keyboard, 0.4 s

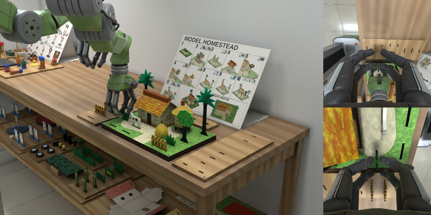R -144 504 1277, 0 100 0, -72 0 -69, 13, tips 19 -14 146, 18 14 146, -18 14 146, -18 -13 147. L -253 348 1375, 0 100 0, 73 0 69, 13, tips 18 14 146, 18 -14 146, -18 -15 146, -18 14 147. Base. Camera 535, 0 35 93, 100 0 0

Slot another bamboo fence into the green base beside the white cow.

R> d14 r58 s17 thumb 0 0 1 L> d4 f25 s8 l1
